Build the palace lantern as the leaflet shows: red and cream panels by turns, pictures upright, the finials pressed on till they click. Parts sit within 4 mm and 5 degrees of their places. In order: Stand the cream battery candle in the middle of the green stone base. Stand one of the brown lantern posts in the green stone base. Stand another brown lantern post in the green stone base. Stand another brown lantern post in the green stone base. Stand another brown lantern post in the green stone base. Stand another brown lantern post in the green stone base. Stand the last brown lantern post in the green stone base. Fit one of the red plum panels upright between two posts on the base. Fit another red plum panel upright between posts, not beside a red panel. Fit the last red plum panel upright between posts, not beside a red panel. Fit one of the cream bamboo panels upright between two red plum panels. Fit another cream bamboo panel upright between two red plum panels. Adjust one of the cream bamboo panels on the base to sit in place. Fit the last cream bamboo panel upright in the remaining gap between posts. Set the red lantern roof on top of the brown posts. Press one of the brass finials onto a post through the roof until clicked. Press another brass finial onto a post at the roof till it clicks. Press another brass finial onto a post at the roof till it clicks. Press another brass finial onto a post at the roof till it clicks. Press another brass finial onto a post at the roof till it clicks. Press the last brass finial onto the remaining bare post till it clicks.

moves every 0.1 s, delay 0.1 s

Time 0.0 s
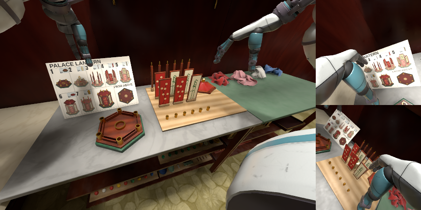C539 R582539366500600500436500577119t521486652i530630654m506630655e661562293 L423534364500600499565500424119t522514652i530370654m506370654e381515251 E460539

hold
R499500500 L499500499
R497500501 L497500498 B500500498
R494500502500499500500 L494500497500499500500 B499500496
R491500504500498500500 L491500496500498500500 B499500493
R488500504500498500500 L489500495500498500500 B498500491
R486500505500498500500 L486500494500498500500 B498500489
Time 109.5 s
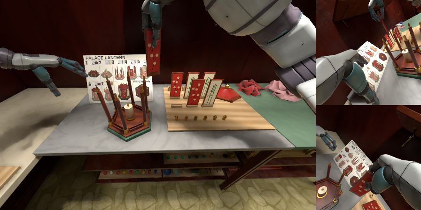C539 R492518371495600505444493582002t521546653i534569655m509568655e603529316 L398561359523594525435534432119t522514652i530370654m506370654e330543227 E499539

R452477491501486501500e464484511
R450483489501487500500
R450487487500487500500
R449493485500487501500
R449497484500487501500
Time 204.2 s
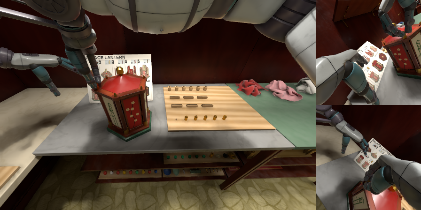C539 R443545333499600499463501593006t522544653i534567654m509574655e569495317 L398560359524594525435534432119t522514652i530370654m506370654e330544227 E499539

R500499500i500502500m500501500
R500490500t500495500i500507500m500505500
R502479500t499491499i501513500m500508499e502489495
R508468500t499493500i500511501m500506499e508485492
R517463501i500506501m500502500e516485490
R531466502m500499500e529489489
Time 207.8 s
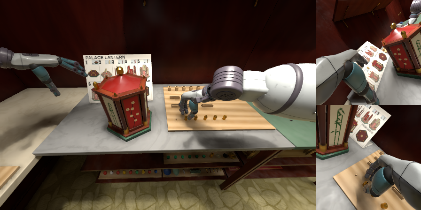C539 R538598346500600499463501593020t522538653i534578655m509579655e653538274 L398560359524594525435534432119t522514652i530370654m506370654e330543227 E499539

R500503500t500505500i500495500m500495500
R500500500t500505500i500495500m500495500
Rt500502500i500494500m500495500
Rt500502499i499499499m500499499
Rt500508498i499497499m500497498
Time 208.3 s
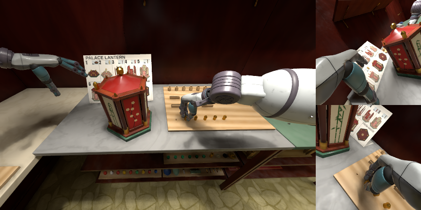C539 R538601346500600499463501593008t522543654i534571655m509572655e653539274 L398560359524594525435534432119t522514652i530370654m506370654e330543227 E499539

Rt501515495i498496498m500495497
Rt502518494i499493497m500492496
Ri499492497
Rm499491496
R500499500t501515495
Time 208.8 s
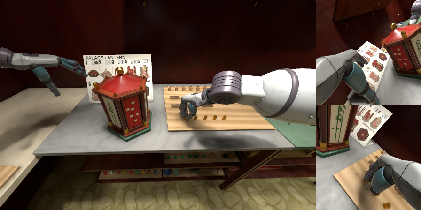C539 R538601346500600499463501593005t522546653i534571654m509572654e653539274 L398560359524594525435534432119t522514652i530370654m506370654e330543227 E499539

R500490500
R499479500
R493466501
R487458501e490480512
R478453503e485477519
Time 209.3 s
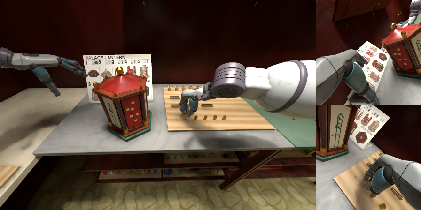C539 R537592346499600499463501593004t522546653i534570654m508571654e653536274 L398560359524594525435534432119t522514652i530370654m506370654e329543227 E499539

R472454504e480476524
R468457505e475475528
R465459504e473477528
R463459504e469475528
R462460505e469474526
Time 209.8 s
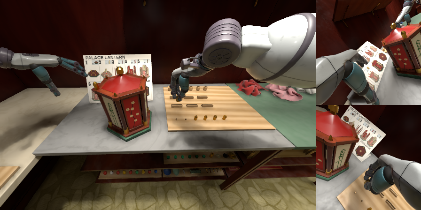C539 R522568348500600499463501593004t522546653i534570654m508571654e642524287 L398560359524594525435534432119t522514652i530370654m506370654e330543227 E499539

R462461505e467476525
R462461505e466476523
R461463505e464474521
R460463505e463474519
R458465505e459476519
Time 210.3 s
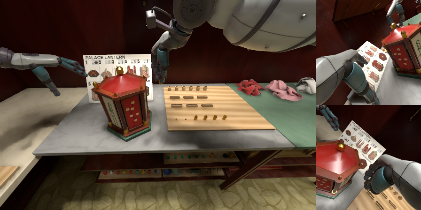C539 R501547351500600499463501593004t522546653i534570654m508571654e623509300 L398560359523594525435534432119t522514652i530370654m506370654e329543227 E499539

R456469505e458479518
R454473506e457479516
R452477506e455481515
R450481505e452483514
R448486505e450486513
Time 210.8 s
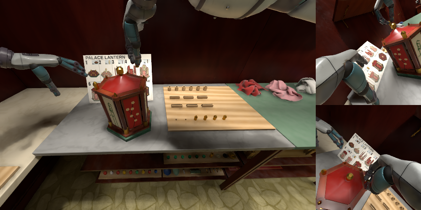C539 R477531354500600499463501593004t522546653i534570654m508571654e599497310 L398560359523594525435534432119t522514652i530370654m506370654e330543227 E499539

R447495505e451491512
R448504505501500501500e453496511
R455518505e461505511
R465528504e470510510
R479529503e484513508
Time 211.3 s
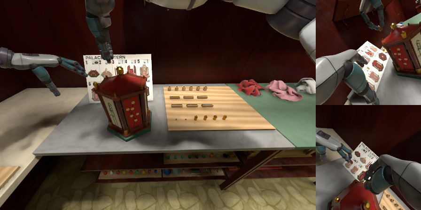C539 R449530356500600499463501593004t522546653i534570654m508571654e573494316 L398560359524594525435534432119t522514652i530370654m506370654e330543227 E499539

R492523501e496511505
R499512500e502506502
R501504500e501503501
Re501500500
hold
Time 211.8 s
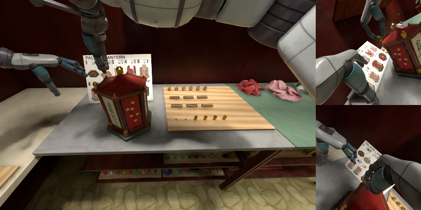C539 R443540357499600499463500593004t522546653i534570654m508571654e568498318 L398560359524594525435534432119t522514652i530370654m506370654e329543227 E499539

Rt501518494i497491497
R501503499501500501500t502521492i497489496m500490496
R501505497502500502500t502522492
R501505498
R501505500
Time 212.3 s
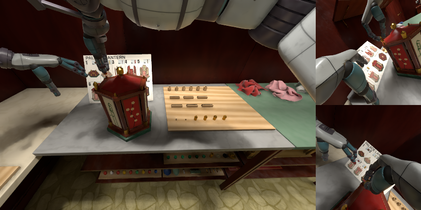C539 R444541357498600501463498593004t522546653i534570654m509571654e570499319 L398560359524594525435534432119t522514652i530370654m506370654e330543227 E499539

R500506500
R500506500
R500507500
R500508500
R500509500
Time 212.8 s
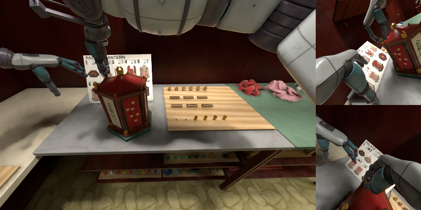C539 R444544357498600501463498593004t522546653i534570654m509571654e570500319 L398560359524594525435534432119t522514652i530370654m506370654e330543227 E499539

R500508500
R500510500
R500512500500500500500
hold
hold
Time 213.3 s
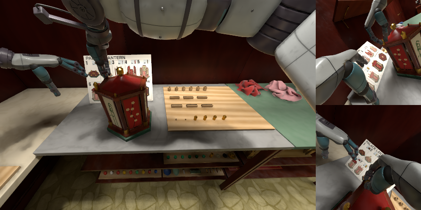C539 R444546357497600502463497593004t522546653i534570654m509571654e571502320 L398560360524594525435534432119t522514652i530370654m506370654e329543227 E499539

R499507502
R499503501e499497499
R499498501
R500495500
R500495500
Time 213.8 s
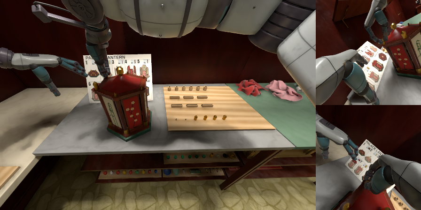C539 R444546357497600502463497593004t522546653i534570654m509571654e571500319 L398560359524594525435534432119t522514652i530370654m506370654e330543227 E499539

hold
hold
hold
R500500500
R500501500t502517494i498492497m499492496
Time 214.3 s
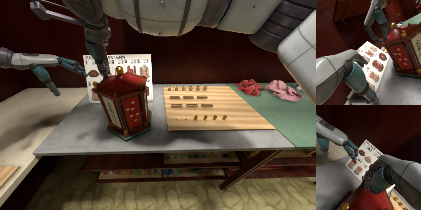C539 R444545357497600502463497593004t522546653i534570654m509571654e571500319 L398560359524594525435534432119t522514652i530370654m506370654e330543227 E499539

R500502500t500506498i499497499m500497499
R500502500t500499500i500501500m500501500
hold
Ri500501500m500501500
Rt500499500i500501500m500501500
R500499500m500501500
R500491500t500495500i499505500m500505500
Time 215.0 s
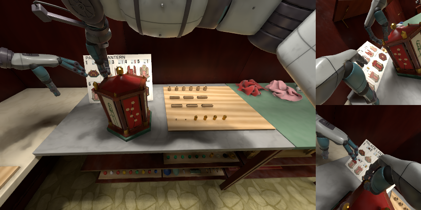C539 R444546357497600502463497593008t522544653i534573655m509573655e571501319 L398560359524594525435534432119t522514652i530370654m506370654e330543227 E499539

R501480499t500491500i500509500m500509500
R508470498t500493500i500507500m500507500e504484493
R517465498i500503500m500503500e511482491
R530467497e524487490
R541473496e536491488
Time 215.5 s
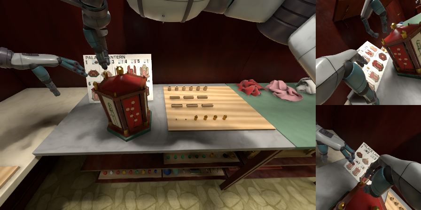C539 R447534356498600502463498593024t522536653i534581655m509581655e573495317 L398560359524594525435534432119t522514652i530370654m506370654e330543227 E499539

R549487495499500499500e543499488
R552498495e546506488
R552509495e549512487
R550516496e548515486
R549522496e547518485
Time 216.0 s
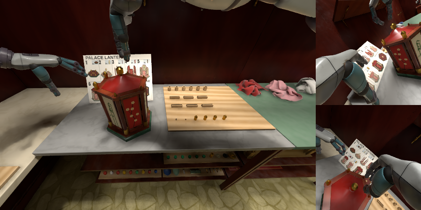C539 R473528353498600502463498593024t522536653i534580655m509580654e597496310 L398560359524594525435534432119t522514652i530370654m506370654e330543227 E499539

R547526496e545520484
R546528496e542522483
R545529496e542522480
R544529497499500499500
R544530496
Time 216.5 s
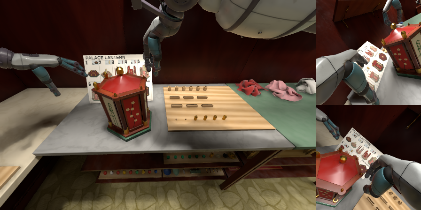C539 R498542351498600502463498593024t522536653i534580655m509580654e621507300 L398560359524594525435534432119t522514652i530370654m506370654e330543227 E499539

R544531496
R544531497e535520472
R543531497499500499500
R542532496
R541534496
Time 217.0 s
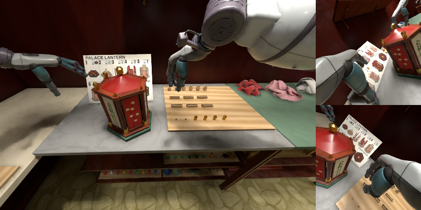C539 R522559349499600501463499593024t522536653i534580655m509580654e641520286 L398560359524594525435534432119t522514652i530370654m506370654e329543227 E499539

R541535497e528520467
R539536497
R536537497499500499500
R531539497
R525540498
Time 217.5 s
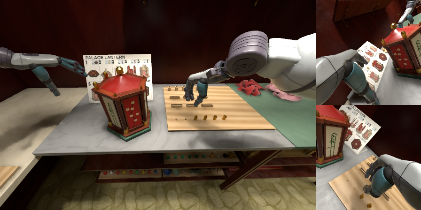C539 R543578347499600500463500593024t522536653i534580655m509580654e656531269 L398560359524594525435534432119t522514652i530370654m506370654e329543227 E499539

R515533499e508510486
R507523500
R501512500
hold
hold
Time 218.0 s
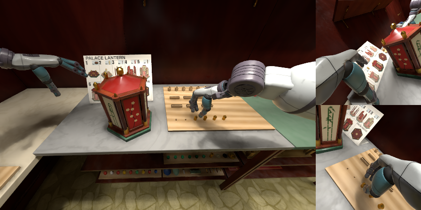C539 R551594347500600499463501593024t522536653i534580655m509580654e660538262 L398561359524594525435534432119t522514652i530370654m506370654e330543227 E499539

hold
hold
R500508500
R500516500t500502500i500498500m500498500
R500519500t500505500i500495500m500495500
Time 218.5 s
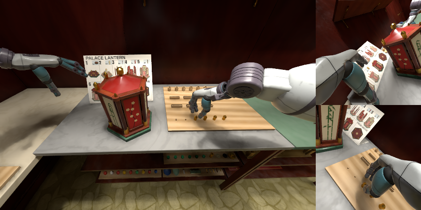C539 R551596347500600499463501593024t522536653i534580655m509580654e660538263 L398561359524594525435534432119t522514652i530370654m506370654e330543227 E499539

R500516499500501501500i500495500
R500509499t500504500i500495500m500495500
R500503500500500500500t500504500i500495500m500495500
R500500500t500504500i500495500m500495500
Rt499504500i500494500m500495500
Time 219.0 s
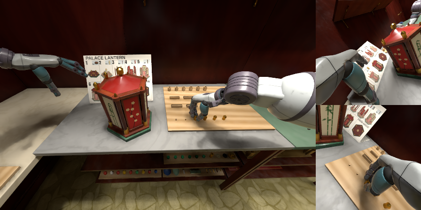C539 R551601346499600499463500593011t522542653i534573655m509573655e660541263 L398561359524594525435534432119t522514652i530370654m506370654e330543227 E499539

Rt499499500i500494500m500500499
Rt500504499i499498499m500498499
R500501500t501511497i499497498m500495498
Rt502514496m500494498
Rt501512496i499496498
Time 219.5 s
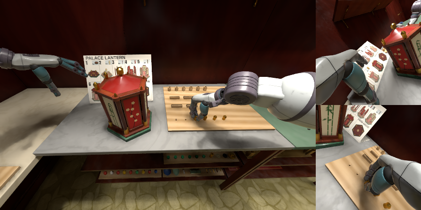C539 R551601346499600499463500593007t522543653i534569654m509571655e660541263 L398561359524594525435534432119t522514652i530370654m506370654e330543227 E499539

Rt501513496i499495498m499493497
R500499500
R500490500
R499478500e499489501
R493464498t501511497m500495498
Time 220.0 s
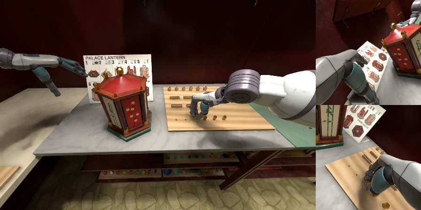C539 R551598346499600499463500593005t522545653i534569654m508570654e660540262 L398561359524594525435534432119t522514652i530370654m506370654e329543226 E499539

R485455496
R476453493m500494498
R470455491t501513496i498494498m500493497e485478523
R465457490500500500500t501515495i498493498e482476526 Le500498500
R463459490t501516495i498492498m500492497e479477528
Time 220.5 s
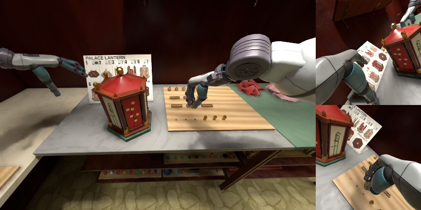C539 R539575343499600500463500593005t522545653i534569654m509570654e656531269 L398561360524594525435534432119t522514652i530370654m506370654e330543227 E499539

R461462489e476478530
R460461489e473475530
R460462489e471471528
R459462489t501513496i498494498m499493497e470469526
R459464488t501511496m499494497e468470525
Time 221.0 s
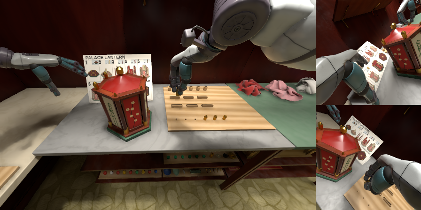C539 R518553337499600500464500593004t522545653i534569655m509570655e642517284 L398560359524594525435534432119t522514652i530370654m506370654e330543227 E499539

R458465488i499495498m500495497e464470524
R457465488t501512496i499494497m500494497e462469522
R456467488t501511497i499495498m500495498e461472521
R455469488501499501500e459472518
R453474487t501512496e456473517
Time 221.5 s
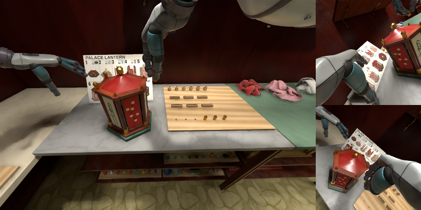C539 R495534331499600500464500593005t522544653i534569654m509570654e622500297 L398560359524594525435534432119t522514652i530370654m506370654e330543227 E499539

R451484486t500511497e451484522
R449495485i499494498e448499528
R453512487e453503524
R461524490t501513496i498493498m500493497
R476527493t501515495i498493497
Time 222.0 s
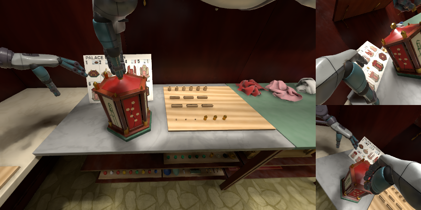C539 R469532323499600500463499593005t522545653i534569655m509570655e597494309 L398560359524594525435534432119t522514652i530370654m506370654e330543226 E499539

R489522496m500492496
R498513498
Rt500510496i499495498m500495497
Rt500510497
hold
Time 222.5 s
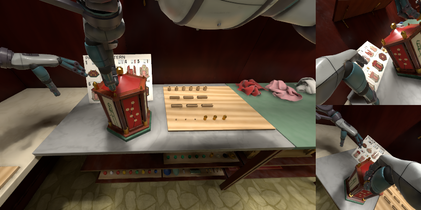C539 R464540322499600501463499593005t522545653i534569654m509571654e590497313 L398560359524594525435534432119t522514652i530370654m506370654e329543227 E499539

Rt501513496i498494498m499493497
R500502500t501515495i498493498
R500504500t501516495m499492497
R500505500
R500505500
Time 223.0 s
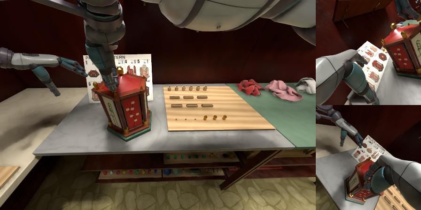C539 R464541322499600501463499593004t522545653i534569655m509570654e590497313 L398560359524594525435534432119t522514652i530370654m506370654e330543227 E499539

R500506500
R500507500
R500507500
R500508500
R500509500
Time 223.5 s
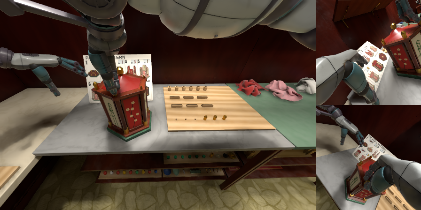C539 R464544322499600501463499593004t522545653i534569655m509570654e590499314 L398560359524594525435534432119t522514652i530370654m506370654e330543227 E499539

R500509500
R500510500t501516495i498492497e500501500
R500511500t501518493i498490496m500491496
R500511500t502521492m500490495
R500510501t502522492i497490496
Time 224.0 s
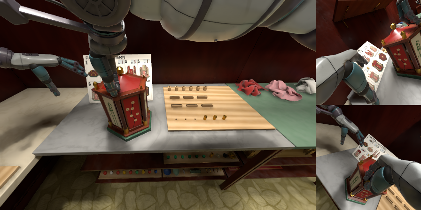C539 R464546322498600502463498593004t522545653i534568654m509570654e590499314 L398560359524594525435534432119t522514652i530370654m506370654e329543227 E499539

R500506501m499490496
R500501501
R500497501
R500494500
R500494499t501516495i498492497m500492497
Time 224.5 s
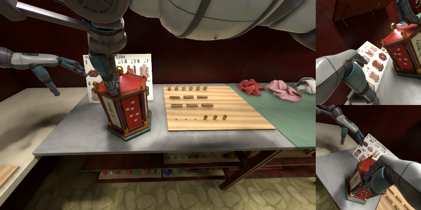C539 R464545322499600501463499593004t522545653i534569654m508570654e590499314 L398560359524594525435534432119t522514652i530370654m506370654e330542226 E499539

Rt501517494i498491497m500491496
Rt502520493i498490496m500490495
Rt502522492i498489496m499489495
hold
R500501500
R500502500t501516494i498492497m500492496
R500503500t500506498i499498499m500497499
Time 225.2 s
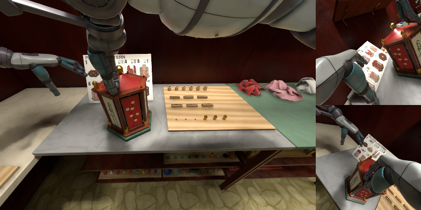C539 R464544322499600501463499593003t522545653i534568654m508570654e590499314 L398560359524594525435534432119t522514652i530370654m506370654e330543226 E499539

R500503500t500499500i500501500m500501500
hold
Ri500501500m500501500
Rt500499500i500501500m500501500
R500499500i500501500m500501500
R500490500t500495500i500506500m500505500
